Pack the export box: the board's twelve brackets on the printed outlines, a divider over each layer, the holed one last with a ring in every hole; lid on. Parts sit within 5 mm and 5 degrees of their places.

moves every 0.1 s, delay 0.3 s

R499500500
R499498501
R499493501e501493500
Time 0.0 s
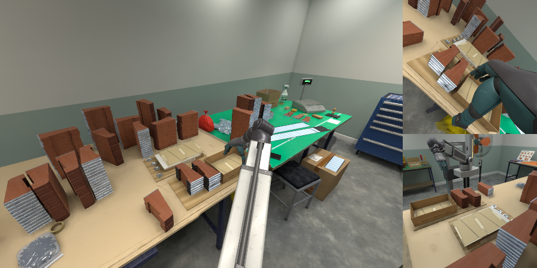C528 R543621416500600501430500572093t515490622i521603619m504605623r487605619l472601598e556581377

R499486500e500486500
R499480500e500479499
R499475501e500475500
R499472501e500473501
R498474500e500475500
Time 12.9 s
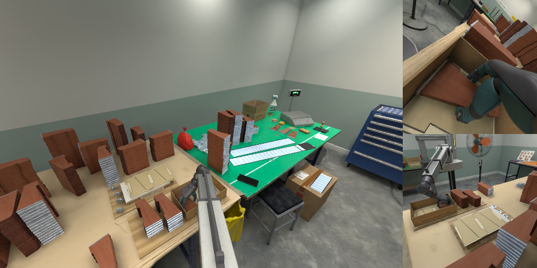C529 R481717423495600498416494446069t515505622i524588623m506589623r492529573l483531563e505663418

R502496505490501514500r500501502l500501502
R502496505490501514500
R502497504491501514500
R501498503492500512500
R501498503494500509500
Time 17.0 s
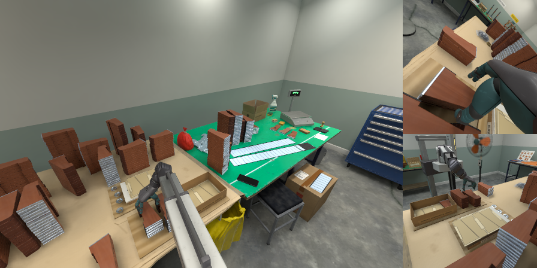C529 R428692394500600501415500448077t515501622i524593622m506594623r492531578l482532570e460640389

hold
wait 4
R501500501
hold
R500500501
hold
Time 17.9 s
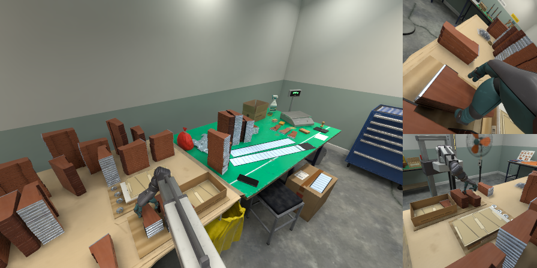C529 R428696394499600500415499448077t515501622i524593622m506594623r492531578l482532570e460643389

R499502501t500502500i500498500m500498500
R498510502500501499500t500505500i500495501m500495500
R498517503t500505500
R498513502t500504500i500494501m500495500
R499506501t500503500m500495500
Rt500503500i500498500m500495500
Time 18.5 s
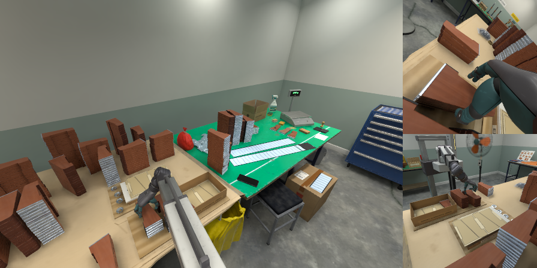C529 R428697394500600500414500448073t515503622i524591623m506591623r492531578l482532570e460645389

Rt500498500i500504499m500495500
Rt500501500i500503500m500499500
Rt501513499i499496500m500494499r500500498l501500499
Rt501526497i499488501m500488498r500499496l501499496
Rt502532494i499485501m499483497r500499496l502499496
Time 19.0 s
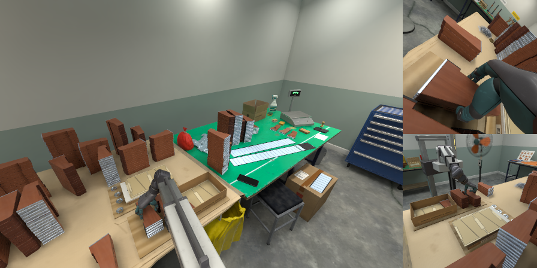C529 R427701395500600500414500449066t515506622i524588623m506585623r492531578l482532570e460648390

Rm499482496r500499496l502499496
Rt502531493i499484500m499480496r500499496l502500496
Rr500499496l501499496
Rr500499496l501499496
R500498501t502532493i499486500m500481496r500499496l500499496
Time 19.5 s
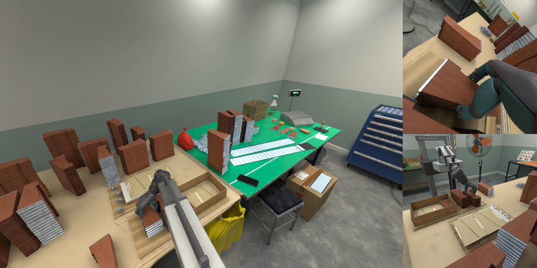C529 R427701395500600500414500449060t515510622i524585623m506584623r492530574l483531565e460648390

R500495501r500499496
R499485500r500499496
R500475501499501500500r500500496l500501499
R505468505500506500500
R512469509500513500500
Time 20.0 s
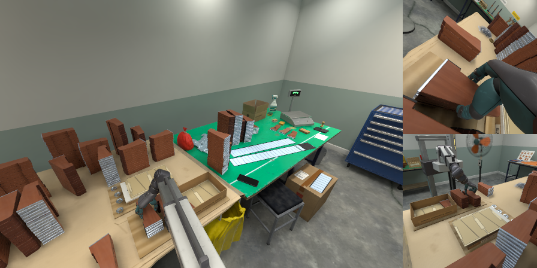C529 R427700395500600500414500449060t515510623i524584623m506584623r492528568l483530559e460647390

R520481513500520501500t501532492r500500497l501500500
R525495517500525500500
R527500519500528500500
R527501519500529500500
R527501518500528500500
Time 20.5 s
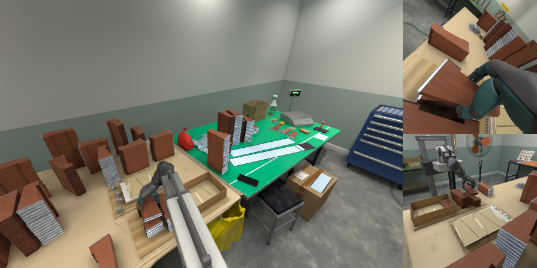C529 R432686398499600500406499465060t515510623i524584623m506584623r492528565l483531557e467635388

R527500519501528500500
R527500519501528499500
R526501518500528499500
R526501519500529500500
R527500519501529499500
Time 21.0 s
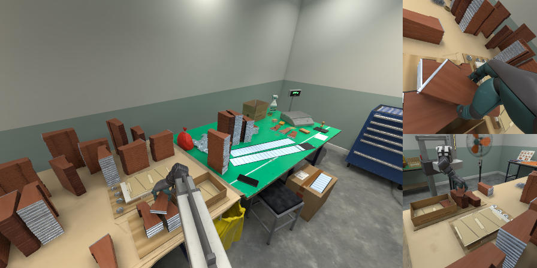C529 R447687408499600500402499518060t515510623i524585623m506584623r492528564l483531557e483636383

R527500519501528499500
R526500519501528499500
R527501519501529499500
R527501519501529499500
R526500519501528499500
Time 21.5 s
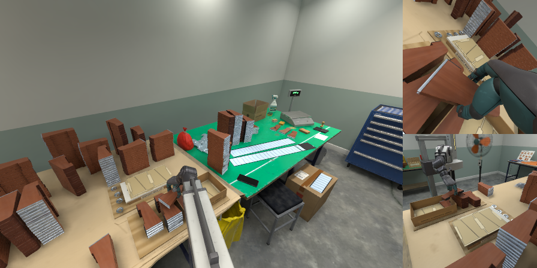C529 R462687418499600500425499566060t515510623i524585623m506584623r492528564l483531557e491636378

R526500519500528499500
R526501519500528499500
R526501519501528499500
R527501519501529499500
R527500519500529499500
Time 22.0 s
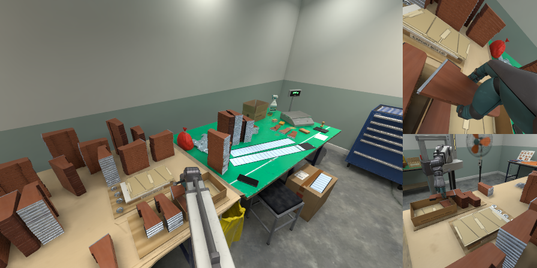C529 R479687429499600500475500597060t515510623i524585623m506584623r492528564l483531557e494636379

R526500519500528498500
R526501519500528498500
R526501520500529499500
R527500520500529499500
R527500519500529498500
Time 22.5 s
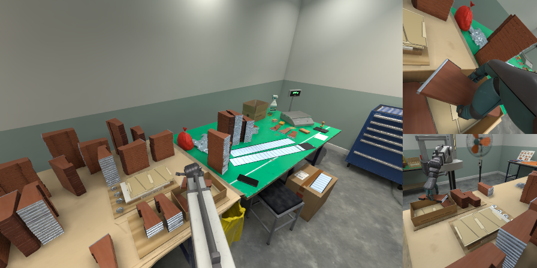C529 R493687438500600501523499597060t515510623i524585623m506584623r492528564l483531557e494636385

R526501519500528498500
R524504519500527499500
R522509516500524499500
R514517510500515499500
R504522504t500532492
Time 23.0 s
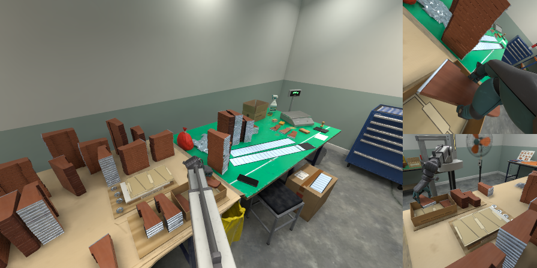C529 R507689447500600501570499571060t515510623i524585623m506584623r492528564l483531557e493638399

R499515501500501499500
R499505500
hold
hold
hold
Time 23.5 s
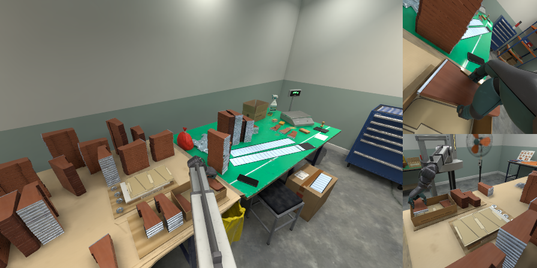C529 R513697451501600501585499553060t514510622i524585623m506584623r492528564l483531557e494645408

hold
R498499500
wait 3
R500502500500500502500
R500508501499499504500
R499519501
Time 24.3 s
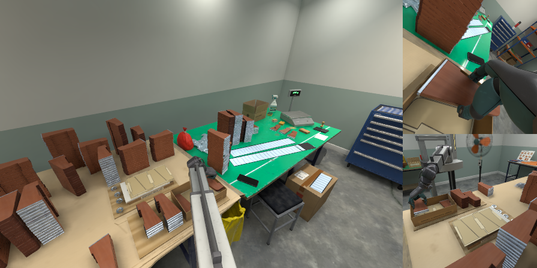C529 R513697451501600501585498553060t514510622i524585623m506584623r492528564l483531557e494645408

R499528500500500501500t503532493
R500533500
R500534500
R499528500
R499519500
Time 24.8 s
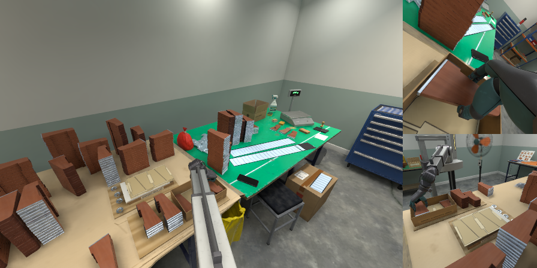C529 R513705451497600500585502553060t514510623i524585623m506584623r492528564l483531557e495651409

R500510500
hold
hold
R499500500t501525495i499489500m500485497
Rt500508499i500496500m500495499r500500499
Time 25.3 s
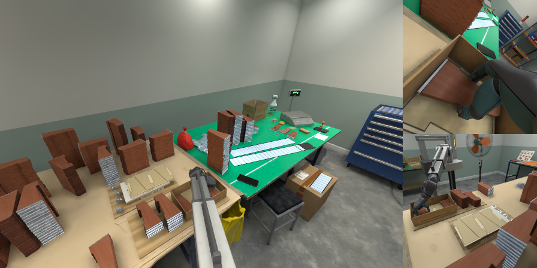C529 R513718451497600500585502553060t515510623i524585623m506584623r492528564l483531557e496662409

Rt500499500i500501500m500501500r500500501l500500501
Rr499500500l499500500
Rr500500499l500500499
Rt500499500i500501500m500501500r500500499l501500500
Rt500498500i500502500m500502500l501500500
Ri500502500m500503500
Rr500500501l500500502
R499498499502500496500i500502500r500500505l500499505
R498497498505500492500r499502509l499501507
R497497497507500489500t500501500i500501500r499501506l500500507
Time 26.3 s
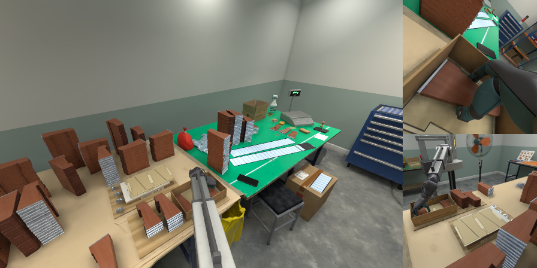C529 R513718451497600500585502553068t514506623i524588623m506588623r492528565l483531556e496662409

R496496497508500487500i500499500r499502507l500502508
R496495497508500485500r500502504l500501507
R497496496509501485500r500501503
R497496496509501485500r500501502
R497496496509500485500l500501502
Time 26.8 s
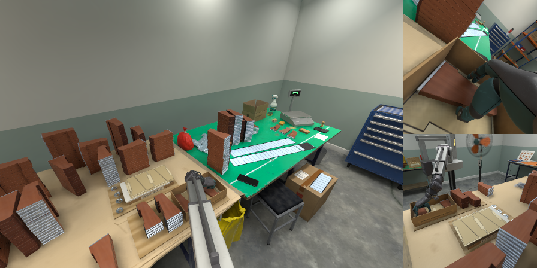C529 R514716452513599510584484552068t514506623i524589623m506589623r492530574l483531565e490665405

R496497497508500487500
R497497498507500489500
R500499501504500492500
R505499503502500495500
R507500505
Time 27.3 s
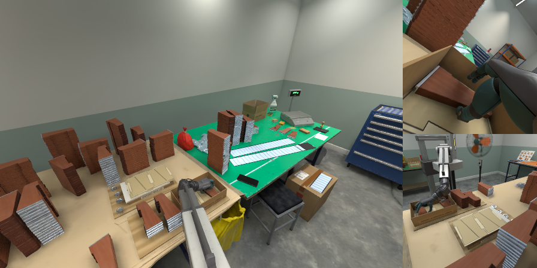C529 R513713450539589525576454546068t515506623i524589623m506589623r491532579l482532570e480673399

R508501506t501501499
R508500507
R507500506
R504500503
R501500501
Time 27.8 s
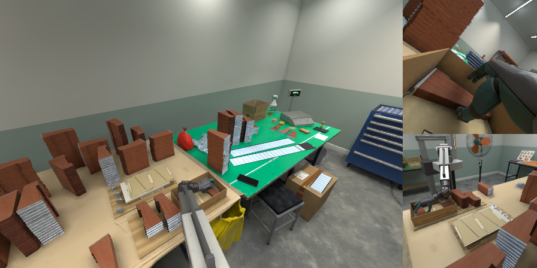C529 R516712452546584529571446544068t515506622i524589623m506589623r491532579l482532570e481677399

hold
hold
R498484500497500505500t500496501i500504500m500504500
R497467499493500511500t500494500i500505499m500505500
R495453498491500516500t500496500
R491449495489500518500
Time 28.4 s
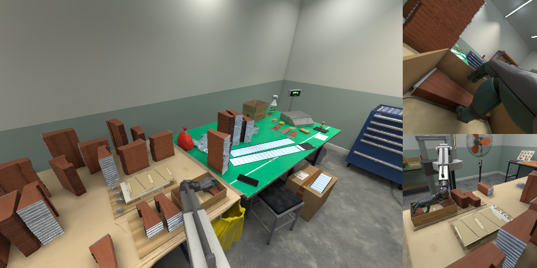C529 R518712453545585528572447545068t515506622i524589623m506589623r491532579l482532570e483673401

R479458485490498515500
R466473474492497511500
R458487467495496507500
R454497465496495504500
R454501464497495503500
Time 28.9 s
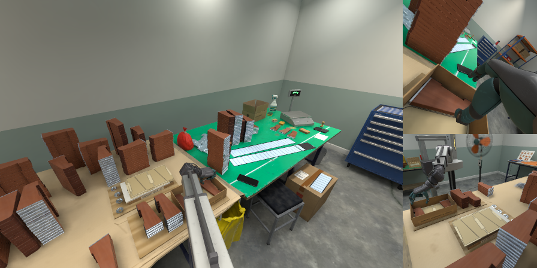C529 R511691448521597514582475552077t515502622i524593622m506594623r491532579l482532570e485647399

R454501464497495503500
R454501464497495503500
R453502464497495503500
R454502464497495504500
R454501464497496504500
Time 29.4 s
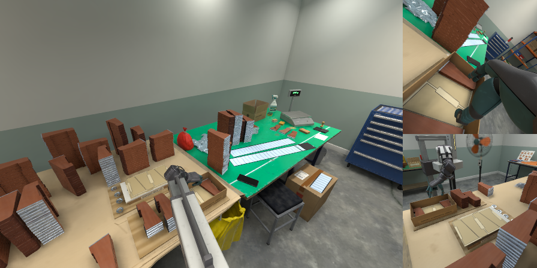C529 R485687428510599508578487561077t515502622i524594622m506594623r491532579l482532570e468639379

R455501465497496503500
R459503468497496503500
R471508477497497502500
R483513487498498501500
R492510495
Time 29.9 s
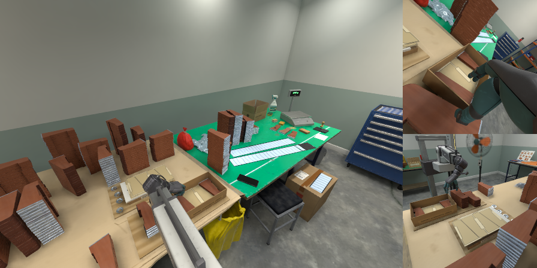C529 R460687408504600504573494568077t515502622i524594622m506594623r491532579l482532570e453637362

hold
R500501501
hold
hold
hold
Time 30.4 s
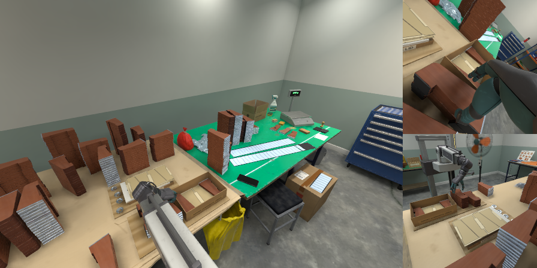C529 R453691403502600502571497570077t515502622i524594622m506594623r491532579l482532570e450639360

R500501501
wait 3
R501510501500500501500t500503500i500497501m500497500
R501519501t500505500i500495501m500495500
R501515501500500501500i500495501
R500506501t500504500i500495500m500495500
Ri500497500m500495500
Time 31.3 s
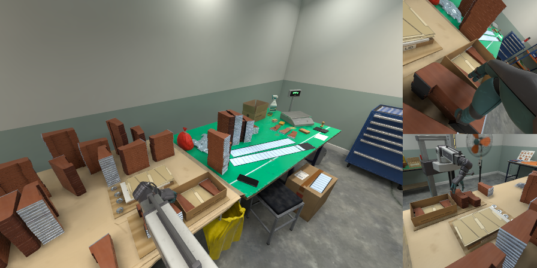C529 R454693403502600502571497570076t515502622i524593622m506593623r491532579l482532570e450641360

Rt500503500i500496500m500495500
Rt500503500i500494500m500495500
Rt500498500i500498500m500500499
Rt500511499i500495500m500495499r500499498l500500499
Rt501525497i499490500m500489498r500499496l501499497
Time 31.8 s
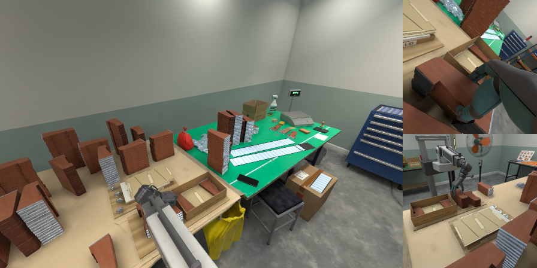C529 R454697403501600502571498570063t515507622i524585623m506585623r491532579l482532570e451644360

Rt502534493i499484499m500484497l501499496
Rt502532494m499484497r500499496l502499496
Rt502533493i498481499m499481497r500499496l502500496
Rr500499496l501500496
R500499501t502533492r500499496l501499496
R500495501i499482499r500499496l500499496
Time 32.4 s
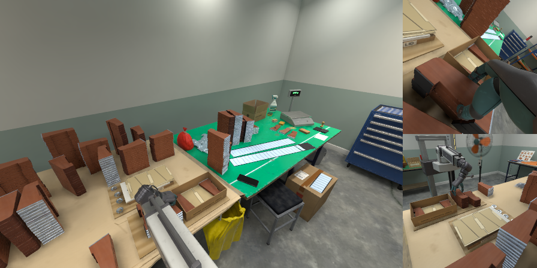C529 R454697403501600502571498570059t515510622i524584623m507584623r492531575l483531566e451644360

R501485502m500482496r500499496l500500497
R505477505r500499496l500500498
R520483515501500499500r500499496l500501498
R536493526502500497500
R545498533502500496500r500500497
